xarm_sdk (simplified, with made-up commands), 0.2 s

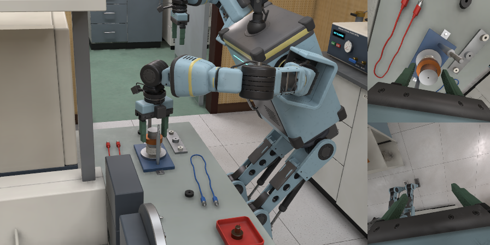R 305 -421 215, 0 0 -100, 0 -100 0, 110. L 585 260 82, 1 0 -100, -96 -30 -1, 66. Base. Camera 901 1500 716, -29 -86 -42, -95 30 4
right.set_servo_cartesian([305.2, -421.1, 215.2, -179.9, -0.1, -0.1])
right.set_gripper_position(850)
left.set_servo_cartesian([585.4, 259.8, 82.2, -179.7, 0.1, -72.8])
left.set_gripper_position(510)
base.move(0.0, 0.0, 0.0)

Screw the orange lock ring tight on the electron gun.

right.set_servo_cartesian([305.0, -421.1, 215.1, -179.9, -0.1, -0.1])
left.set_servo_cartesian([585.5, 259.7, 82.5, -179.8, 0.0, -62.4])
base.move(-0.1, 0.1, 0.0)
